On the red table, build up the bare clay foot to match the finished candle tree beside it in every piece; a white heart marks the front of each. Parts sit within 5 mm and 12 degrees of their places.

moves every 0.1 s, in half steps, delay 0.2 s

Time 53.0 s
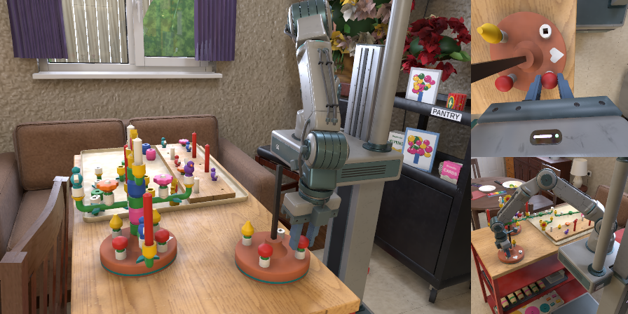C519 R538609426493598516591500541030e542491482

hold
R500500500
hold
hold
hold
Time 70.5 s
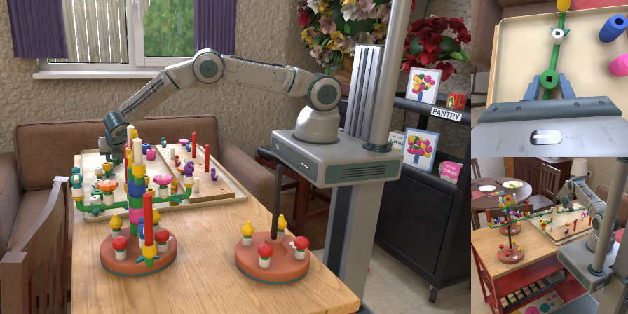C519 R389619577474576559591500541035e477523546

R557414441500496500500
R573422426500496500500
R579432418500496498500
R582440415500496498500
R584446413500496500500
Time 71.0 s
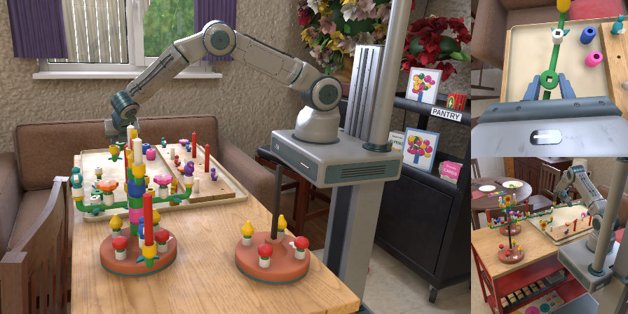C519 R399600566472576558590501543035e486500539

R586448413502496500500
R588452411
R586456411500496498500
R586458411500496498500
R588458409500496500500
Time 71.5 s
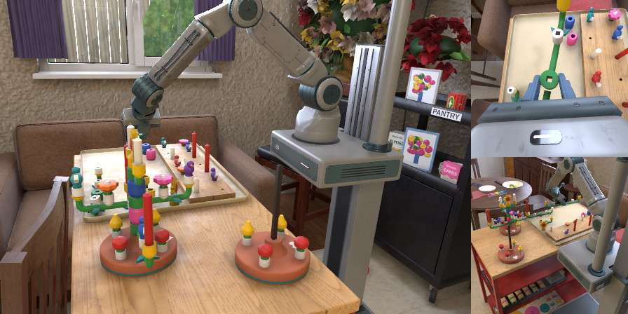C519 R421585543469576557588501547035e503481528

R590460407500496500500
R588460407
R588462409502496498500
R588464409
R588466409500496500500
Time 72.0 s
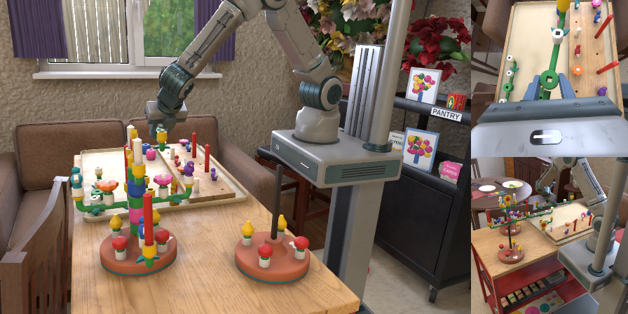C519 R444574519467576555587501550035e520470521

R588468407500496500500
R588468407500496500500
R590470407500496500500
R588470407500494500500
R588472407
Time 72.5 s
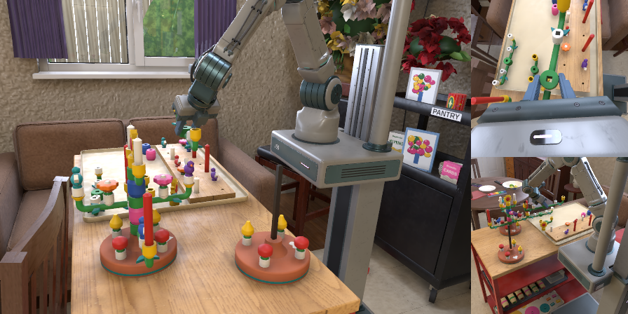C519 R467566494465576555585500553035e532465516

R588474407500496500500
R588476407500496500500
R588478409500494500500
R590480407
R590482407500496500500
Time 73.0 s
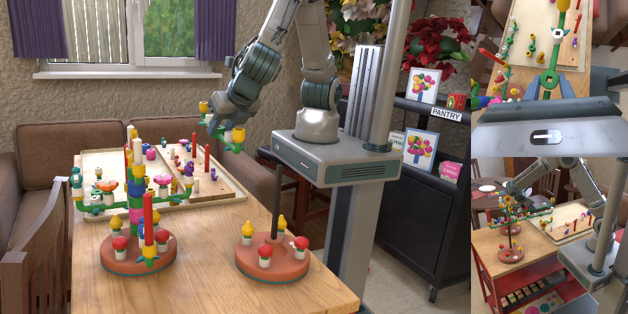C519 R491558469463576553582500557035e542466508

R588484407500496500500
R588488407500494500500
R588494407
R586504411500496500500
R577514420500494500500
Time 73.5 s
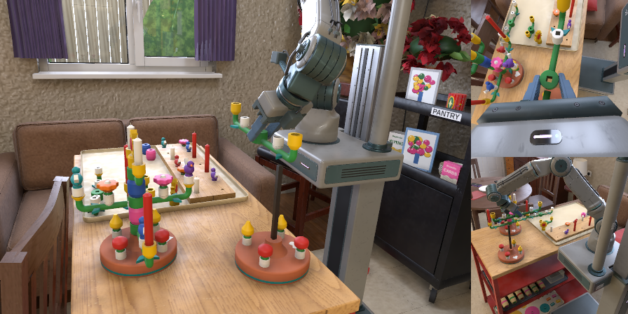C519 R515554444461576552580500560035e549473495

R553524444
R527526470
R507516491
hold
R500498502
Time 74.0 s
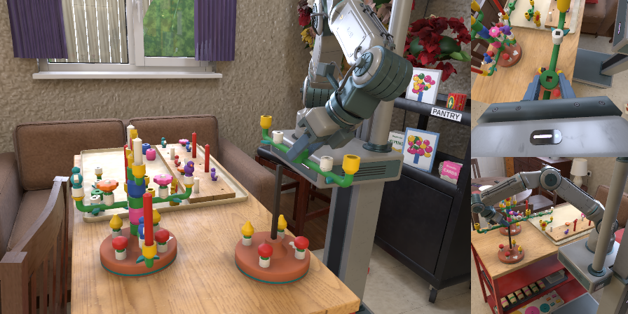C519 R532558427459576551578500563035e556485482

hold
hold
hold
R489500507
R477500512
R466502517
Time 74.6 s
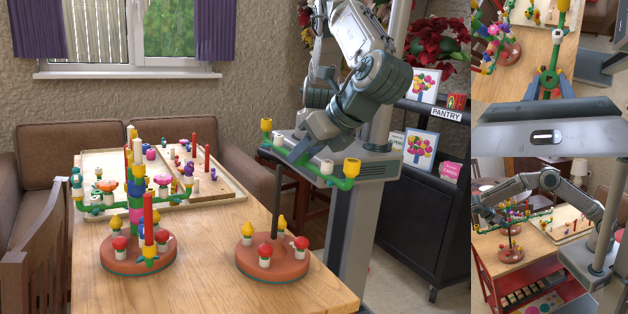C519 R532559427459576550578500563035e556486481

R464504519498500502500
R473506516
R481504510
R490504505500498502500
R494506503
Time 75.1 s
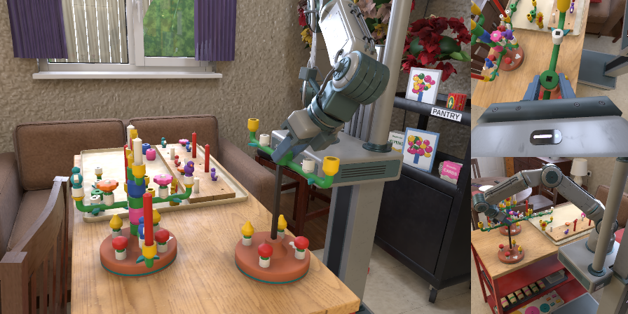C519 R524560431458576550578501563035e553483484

R498508502500500500500
R500510502
R500508500
R500506500
hold
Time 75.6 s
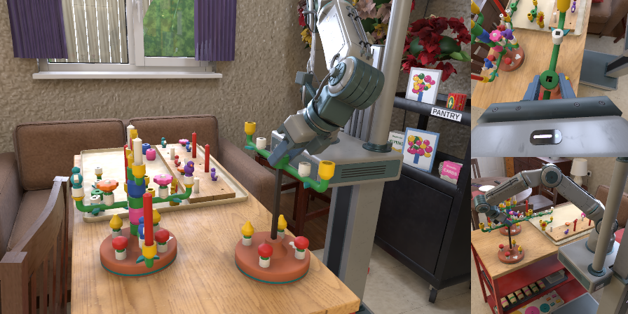C519 R522563431458576549577502563035e552483484

hold
hold
R500514500
R500532500
R500554500
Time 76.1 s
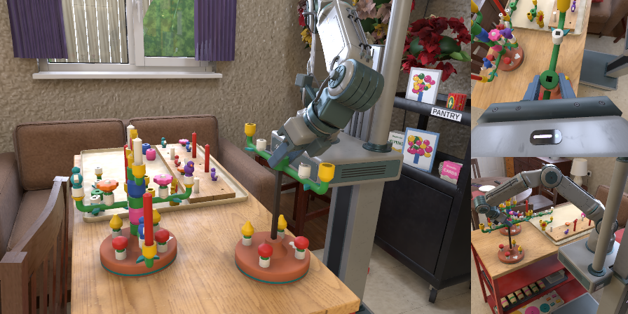C519 R523564431458576549578502563035e552484484

R500568500
R500576500
R500576498
R500576498
R500576498
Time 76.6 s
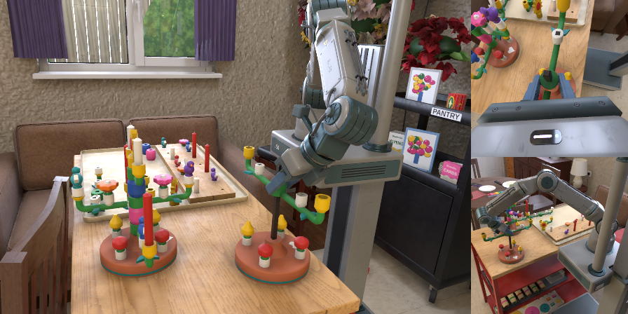C519 R523580431458576550578502563035e551489480

R498576498
R498572498
R498558498
R498542498
R498526498
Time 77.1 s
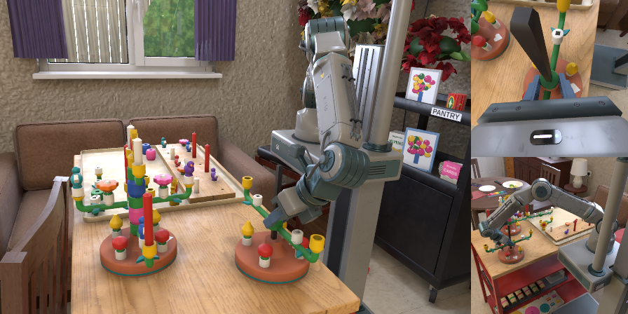C519 R523600432458576550578501563035e550500474

R498518496
R498508496
R498502498498500500514
hold
hold
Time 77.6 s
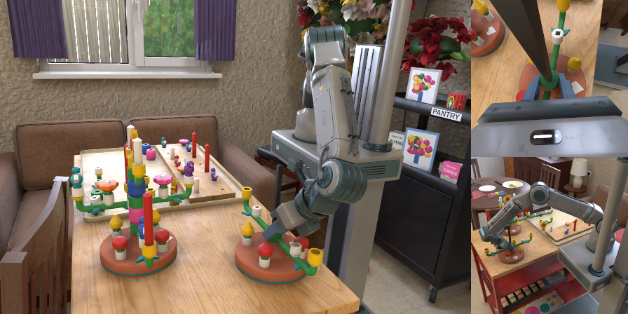C519 R523606432458576550578501563038e550505472

hold
R500498500
hold
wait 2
R500482500
R500460500
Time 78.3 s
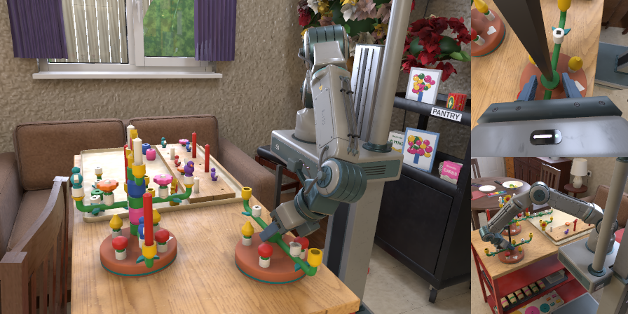C519 R522606431458576549578502563049e550505472

R502426502
R502398504
R499382506
R495382514
R481396536496502498500
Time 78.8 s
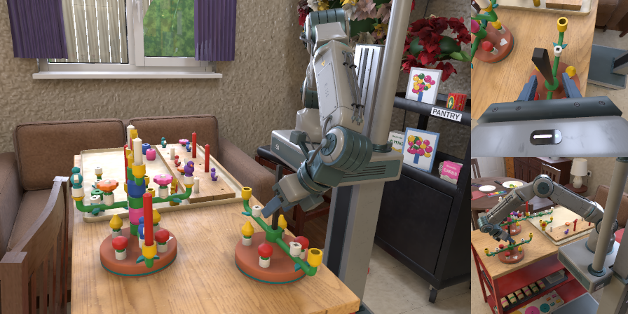C519 R522588431458576549578502563049e551496476

R464416565494504495500
R450442590493506493500
R443464603491506491500
R440482609491508491500
R438492611491508491500
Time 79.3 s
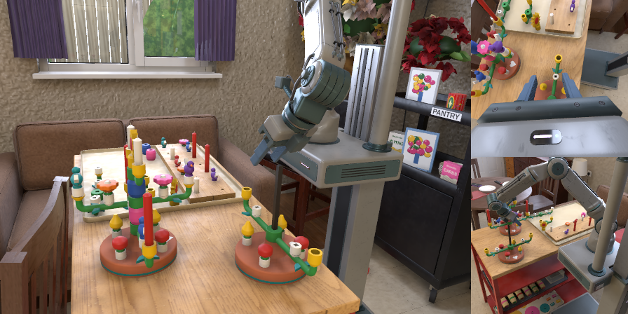C519 R514566446463580546579502561049e548475493

R438502611491506491500
R438508611491506493500
R440512611491506493500
R438516609491506493500
R438522609491508493500
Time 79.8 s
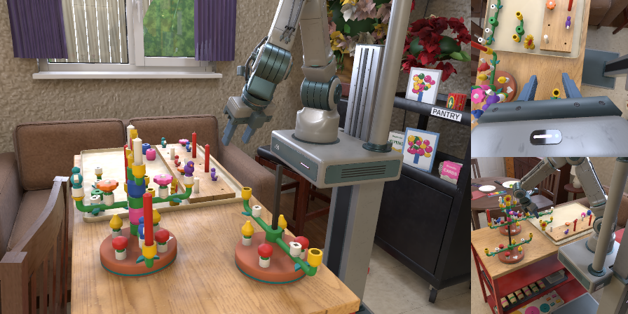C519 R498565476471587540583502556049e543461515

R438524609491508493500
R440526609491506493500
R441528607491506493500
R441532607491506493500
R439534605490506495500
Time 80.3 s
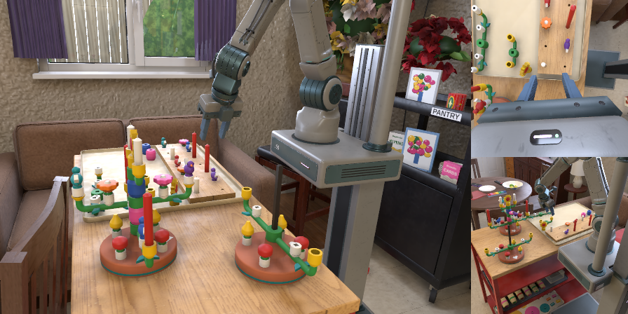C519 R482572505480592534586501550049e540456530

R441538605490506495500
R441540605490506495500
R441544603490506495500
R441546603490506495500
R443550601490504495500
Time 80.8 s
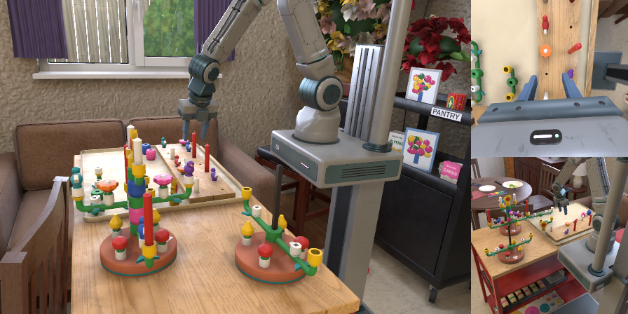C519 R466582534486596526589500545049e529457540

R443556597488504495500
R448562590490506495500
R455566576492506497500
R472558548
R486542523498500500500
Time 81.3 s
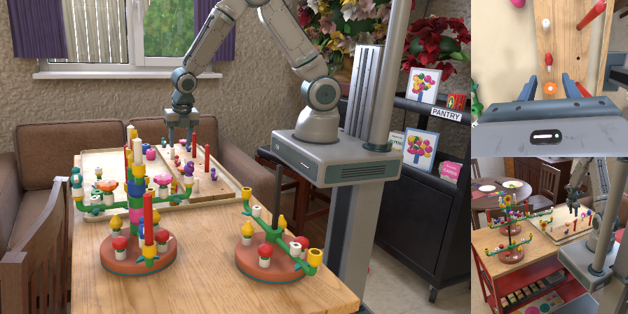C519 R452597559493598518591500541049e512467553

R495520508
hold
R500500500
hold
hold
